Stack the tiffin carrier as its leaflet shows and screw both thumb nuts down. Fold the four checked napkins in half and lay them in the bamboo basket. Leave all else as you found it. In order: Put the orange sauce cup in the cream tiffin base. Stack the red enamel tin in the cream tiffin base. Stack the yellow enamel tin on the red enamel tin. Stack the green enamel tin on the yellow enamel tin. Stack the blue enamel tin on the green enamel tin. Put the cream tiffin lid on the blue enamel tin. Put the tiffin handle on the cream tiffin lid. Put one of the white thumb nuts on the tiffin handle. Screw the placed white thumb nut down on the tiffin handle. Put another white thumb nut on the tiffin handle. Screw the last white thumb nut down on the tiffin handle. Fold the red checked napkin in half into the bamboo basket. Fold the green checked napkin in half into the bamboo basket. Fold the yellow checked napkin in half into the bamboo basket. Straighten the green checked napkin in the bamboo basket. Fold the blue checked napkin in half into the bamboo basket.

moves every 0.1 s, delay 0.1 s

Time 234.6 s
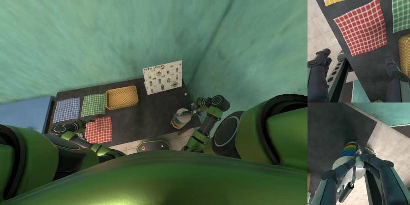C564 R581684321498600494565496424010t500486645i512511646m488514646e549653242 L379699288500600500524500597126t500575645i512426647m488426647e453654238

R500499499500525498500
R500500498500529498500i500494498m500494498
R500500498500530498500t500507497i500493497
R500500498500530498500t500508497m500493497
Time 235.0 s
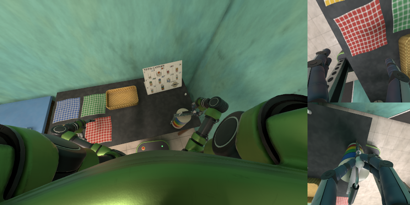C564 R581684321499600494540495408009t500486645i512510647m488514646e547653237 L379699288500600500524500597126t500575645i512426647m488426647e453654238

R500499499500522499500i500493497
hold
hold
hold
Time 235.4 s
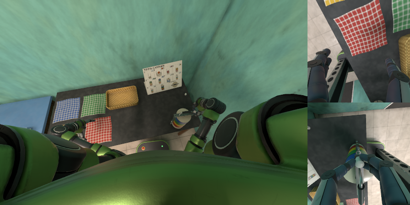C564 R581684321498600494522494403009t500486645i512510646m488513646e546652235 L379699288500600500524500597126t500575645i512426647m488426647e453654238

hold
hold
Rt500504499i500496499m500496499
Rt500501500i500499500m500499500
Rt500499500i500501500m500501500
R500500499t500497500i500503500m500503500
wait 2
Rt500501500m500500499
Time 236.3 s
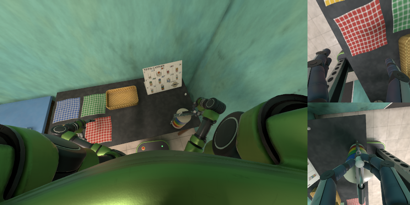C564 R582684321498600494521494402016t500483645i512514647m488517647e546652235 L379699288500600500524500597126t500575645i512426647m488426647e453654238

Rm500499500
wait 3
R500499499500496500500
R500499499500487501500
R500500499500478501500
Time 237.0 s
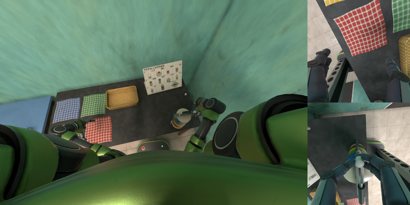C564 R581684321498600494523494403014t500484645i512514647m488516647e546652235 L379699288500600500524500597126t500575645i512426647m488426647e453654238

R500500499500472502500
R500500499500470502500
R501500500500469502500
R501500500501473502500t500500499
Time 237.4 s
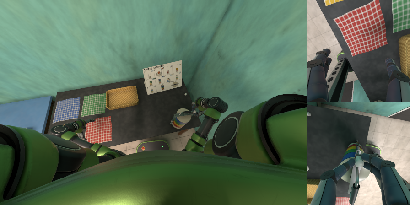C564 R581684320499600493551495414014t500484645i512514647m488516647e548653240 L379699288500600500524500597126t500575645i512426647m488426647e453654238

hold
R500499499500492501500
hold
Rm500500499
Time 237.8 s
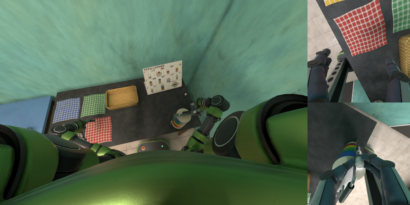C564 R581684321499600493567496426015t500484644i512514647m488516647e549654242 L379699288500600500524500597126t500575645i512426647m488426647e453654238

hold
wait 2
Rt500502501i500494500m500497501
hold
Rt500500501i500499500m500496501
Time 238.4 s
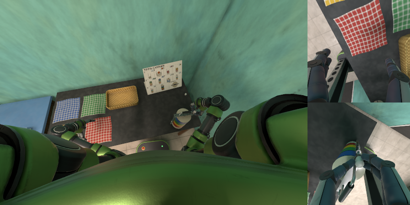C564 R581684321499600493567496426013t500484645i512513648m488515647e549654242 L379699288500600500524500597126t500575645i512426647m488426647e453654238

Rt500501499i500497498m500499499
Rt500505498i500494497m500496498
R500500499t500507497i500492497m500495497
Rt500505498i500494497m500496498
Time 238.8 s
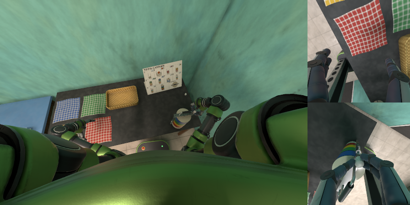C564 R581684321499600493567496426011t500485645i512511647m488514646e549654242 L379699288500600500524500597126t500575645i512426647m488426647e453654238

Rt500505498i500493497m500496498
Ri500494498
Rm500496499
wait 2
R500500499500504500500
R500500499500513499500
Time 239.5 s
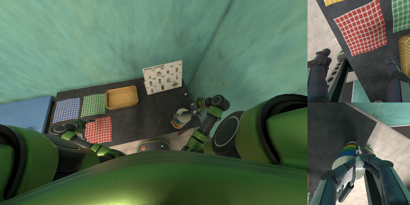C564 R581684320499600493566496425011t500485645i512511647m488514646e549654242 L379699288500600500524500597126t500575645i512426647m488426647e453654238

R500499499500522499500
R500499499500528498500
R500499499500530498500
R500500499500530498500t500507498i500493497m500494498
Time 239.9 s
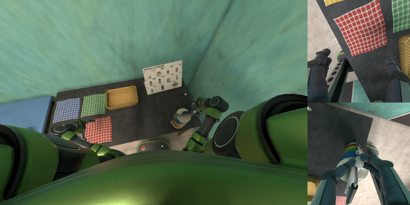C564 R581684321498600493544494410011t500485644i512511647m488514646e547653238 L379699288500600500524500597126t500575645i512426647m488426647e453654238

R500500499501526498500i500492497
R500499499501517499500t500508498i500491497m500494498
Rt500508497
hold
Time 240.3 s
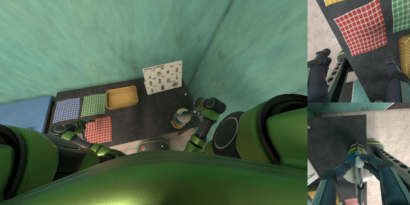C564 R581684321498600494522494403010t500486645i512511647m488513646e546652235 L379699288500600500524500597126t500575645i512426647m488426647e453654239

R500500499500501500500
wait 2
Rt500506498i500493497m500495498
Rt500502499i500497499m500498499
Rt500499500i500501500m500501500
Rt500498500i500502500m500502500
Rt500498500i500502500m500503500
Rm500502500
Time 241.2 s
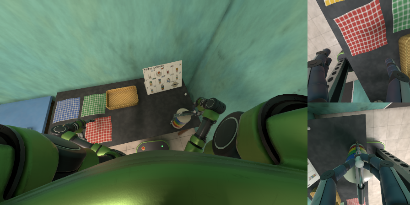C564 R581684320498600494521494402015t500483645i512513647m488516646e546652235 L379699288500600500524500597126t500575645i512426647m488426647e453654238

Ri500501500m500501500
Rt500501500
Rm500499500
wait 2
R501499499500496500500
R501499499500486501500
R500500499500478501500
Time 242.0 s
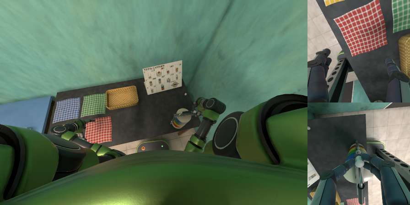C564 R582684320498600494523494403015t500483645i512514647m488516646e546652235 L379699288500600500524500597126t500575645i512426647m488426647e453654238

R500500500500472502500
R500500500501470502500
R501500500501469502500t500501500
R501499499501474502500
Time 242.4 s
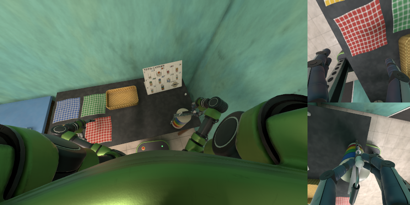C564 R581684321499600493552495415015t500483645i512514647m488516646e548653240 L379699288500600500524500597126t500575645i512426647m488426647e453654238

R501499499500483501500
hold
R500500499t500501499
hold
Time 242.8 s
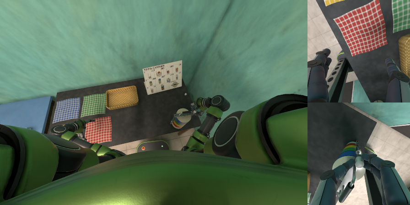C564 R582684321499600494567496426015t500484645i512514647m488516646e549654242 L379699288500600500524500597126t500575645i512426647m488426647e453654238

hold
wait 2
Rt500498501i500493499m500496500
hold
Ri500493499m500501500
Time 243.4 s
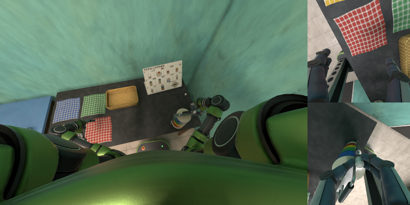C564 R581684321499600493567496426014t500482645i512511647m488514647e549654242 L379699288500600500524500597126t500575645i512426647m488426647e453654238

Rt500502499i500498498m500499499
Rt500506498i500496498m500496499
Rt500508497i500494497m500494498
Rt500506498i500495498m500496499
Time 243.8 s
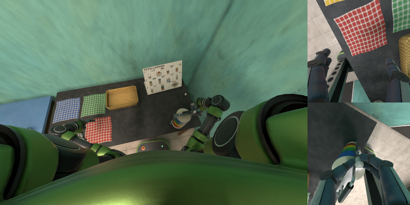C564 R581684321499600493567496426011t500484645i512510647m488514646e549654242 L379699288500600500524500597126t500575645i512426647m488426647e453654238

Ri500495498m500495498
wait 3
R499499499500504500500
R500499499500513500500
R500499498500522499500
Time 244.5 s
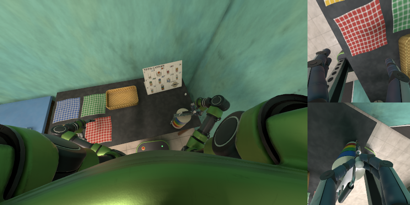C564 R581684321499600493565496425011t500484644i512510646m488514646e549653242 L379699288500600500524500597126t500575645i512426647m488426647e453654238

R500499498500528498500
R499499498500530498500t500507498i500494498m500494498
R500499499500531498500t500508498m500493498
R500499499500526498500t500508497i500493497
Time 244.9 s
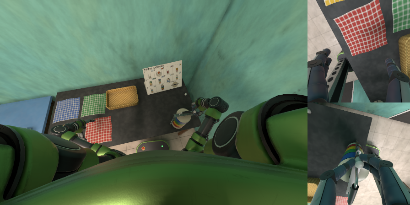C564 R581684320498600493540494409010t500485645i512509646m488514646e547653237 L379699288500600500524500597126t500575645i512426647m488426647e453654238

R500499499501517499500
Rt500508497
Rm500492497
R500500499500501500500
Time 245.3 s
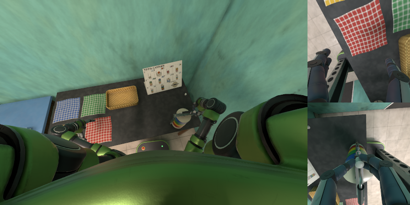C564 R581684320498600494522495403010t500485644i512509646m488514646e546652234 L379699288500600500524500597126t500575645i512426647m488426647e453654238

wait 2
Rt500506498i500495498m500494498
Rt500502499i500498499m500498499
Rt500499500i500501500m500501500
Rt500498500i500502500m500502500
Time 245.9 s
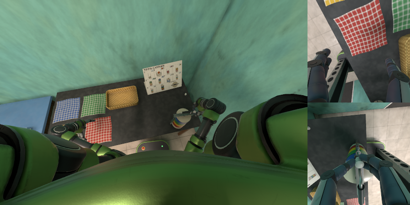C564 R582684320498600494521494402011t500484645i512510646m488514646e546652235 L379699288500600500524500597126t500575645i512426647m488426647e453654238

hold
hold
hold
hold
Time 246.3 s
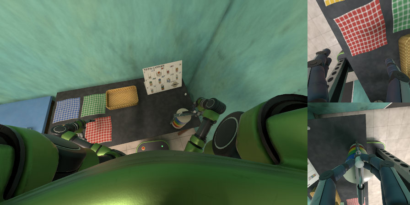C564 R581684320498600494521494402014t500483645i512512646m488516646e546652235 L379699288500600500524500597126t500575645i512426647m488426647e453654238

R500499499500496500500
R500499499500487501500
R500499500500478501500
R500500500501472502500i500499499
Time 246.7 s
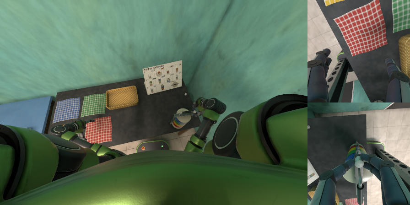C564 R581684320498600494529494404015t500483645i512512647m488516646e547652236 L379699288500600500524500597126t500575645i512426647m488426647e453654239

R500500500501470502500t500501500
R500500500500469502500t500502500
R500499500500474502500
R500499499500483501500
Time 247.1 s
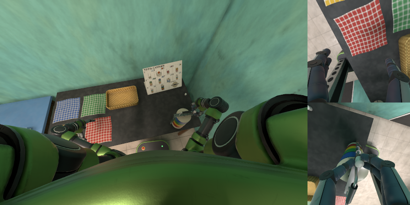C564 R581684320499600493559496419014t500484645i512513646m488516646e549653241 L379699288500600500524500597126t500575645i512426647m488426647e453654239

Ri500498499
R500500499
hold
Ri500498500
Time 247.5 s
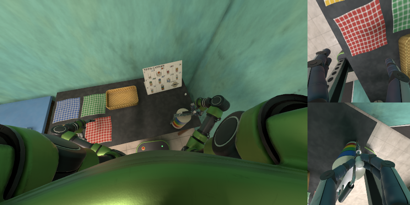C564 R581684320499600493567496426013t500484645i512512646m488516646e549654242 L379699288500600500524500597126t500575645i512426647m488426647e453654238

Ri500497500
hold
hold
Rt500498501i500501500m500496500
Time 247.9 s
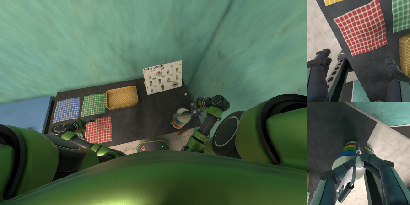C564 R581684321499600493567496426013t500483645i512512647m488515646e549654242 L379699288500600500524500597126t500575645i512426647m488426647e453654238

hold
Rm500496500
Rt500502500i500499500m500499500
Rt500506498i500496499m500497499
Rt500509496i500493497m500494497
Rt500506498i500495498m500496498
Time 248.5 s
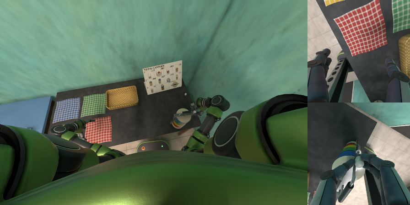C564 R581684320498600493567496426010t500486644i512511646m488513646e549654242 L379699288500600500524500597126t500575645i512426647m488426647e453654238

Ri500495498m500495498
Rt500505498
Ri500495498
Rt500506498
Ri500494498
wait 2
R501499499500504500500m500494498
R501499499500513500500t500507497
R500499499500522499500
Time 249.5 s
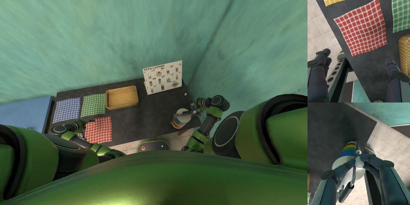C564 R581684320498600493564496423010t500485645i512511646m488513646e549653242 L379699288500600500524500597126t500575645i512426647m488426647e453654238

R500499499500528498500i500494498
R500499499500530498500
R500499499500530498500t500508497i500493497
R500499499500526498500
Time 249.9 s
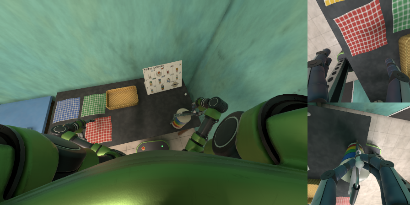C564 R581684320498600493536494407009t500486644i512511646m488513646e547653237 L379699288500600500524500597126t500575645i512426647m488426647e453654238

R500499499501517499500
Ri500493498m500493498
hold
hold
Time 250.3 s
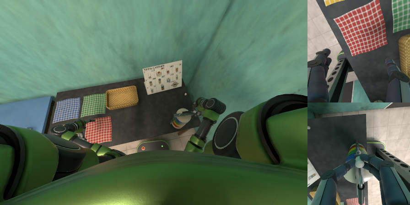C564 R581684320498600494522495403009t500486644i512511646m488513646e546652234 L379699288500600500524500597126t500575645i512426647m488426647e453654238

hold
Rt500504499i500496499m500496499
Rt500501500i500499500m500499500
Rt500499500i500501500m500501500
R500500499t500498500i500502500m500502500
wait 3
Rt500501499i500501499
hold
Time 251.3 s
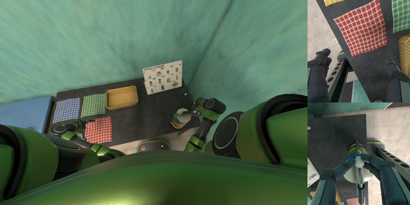C564 R581684320498600494522495403014t500484645i512514646m488515647e546652234 L379699288500600500524500597126t500575645i512426647m488426647e453654238

Rt500501500
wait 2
R500499499500496500500
R500499499500487501500
R501500499500478501500
R501500499500472502500
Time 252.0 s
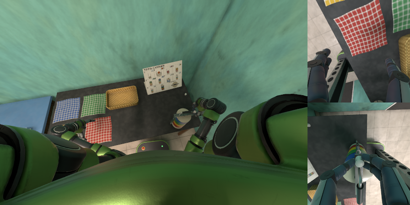C564 R581684321498600494533495406014t500484645i512514646m488515647e546652236 L379699288500600500524500597126t500575645i512426647m488426647e453654239

R501500500500470502500t500501499
R500500500500469502500
R500500500500474502500
R500499499500483501500t500501500
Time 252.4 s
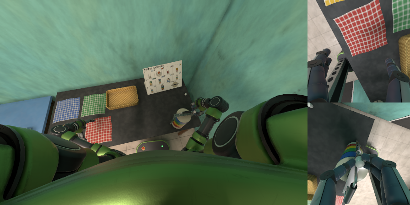C564 R581684321498600493562496422014t500484644i512514646m488515647e549653241 L379699288500600500524500597126t500575645i512426647m488426647e453654238

R501499499m500500499
hold
hold
hold
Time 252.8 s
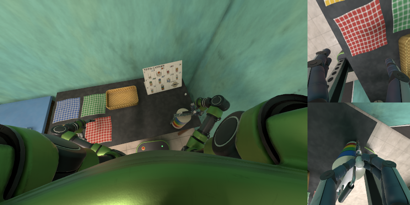C564 R581684321498600493567496426014t500484645i512514646m488516646e549654242 L379699288500600500524500597126t500575645i512426647m488426647e453654238

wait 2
Rt500498501i500497501m500501501
hold
Ri500496501
Ri500494500
Rt500503499i500497499m500497499
Rt500507498i500495497m500494498
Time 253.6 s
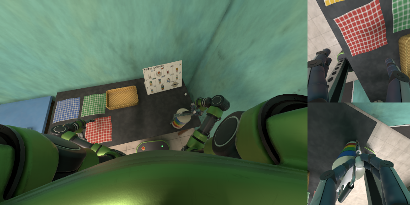C564 R581684321498600493567496426014t500483645i512511647m488517647e549654242 L379699288500600500524500597126t500575645i512426647m488426647e453654238

Rt500508497i500495497m500493498
Rt500504499i500498499m500497499
Ri500497499m500497499
Rt500504498i500496498
Rt500506498i500495498m500495498
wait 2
R500499498500504500500
R500499498500513500500
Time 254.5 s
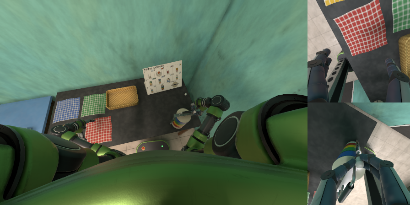C564 R581684321498600493567496426010t500486645i512511646m488514646e549654242 L379699288500600500524500597126t500575645i512426647m488426647e453654238

R500499498500522499500
R500500498500528498500
R500500498500530498500t500506498i500494498
R500499498500530498500t500507497m500494498
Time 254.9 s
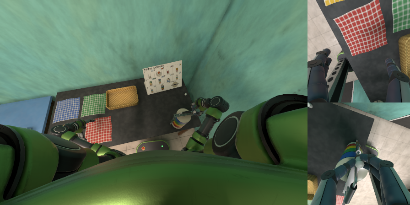C564 R581684320498600493548495412010t500486645i512510646m488514646e547653238 L379699288500600500524500597126t500575645i512426647m488426647e453654238

R500499499501526498500t500508497i500493497
R500499499501517499500
Rm500494498
hold
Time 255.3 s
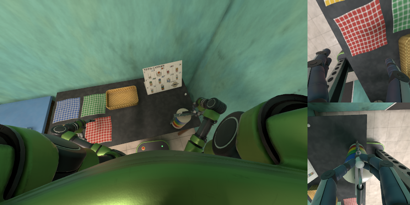C564 R582684320498600494523495403009t500486644i512510646m488514646e546652235 L379699288500600500524500597126t500575645i512426647m488426647e453654238

R500500499500501500500t500505498i500496498m500496499
hold
Rt500504499i500496499m500497499
R499499499t500502500i500498500m500499500
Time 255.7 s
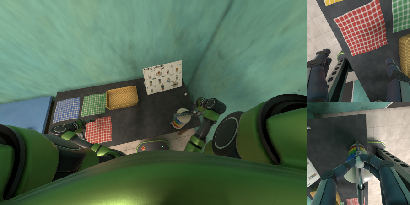C564 R581684320498600494522495403011t500485645i512511647m488514646e546652235 L379699288500600500524500597126t500575645i512426647m488426647e453654238

Rt500499500i500501500m500501500
Rt500498500i500502500m500502500
hold
R500500499
Rm500499500
Rt500501500m500499500
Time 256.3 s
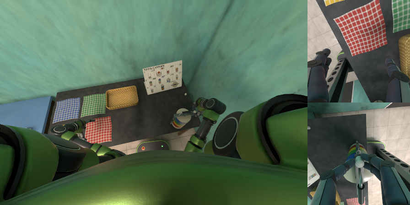C564 R581684320498600494522495403014t500483645i512513647m488515646e546652234 L379699288500600500524500597126t500575645i512426647m488426647e453654238

Ri500499499
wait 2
Ri500500499m500501500
Rt500500499
R500499499500499500500
R500499499501496500500
R500499499502492499500
R500499499503488499500i500500501
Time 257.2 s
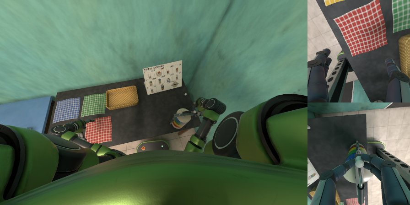C564 R581684320498600495524495403014t500484644i512514646m488516646e546652235 L379699288500600500524500597126t500575645i512426647m488426647e453654238

R500499499503485499500
R500498499503483500500
R500498499503481500500
R500499499503481500500
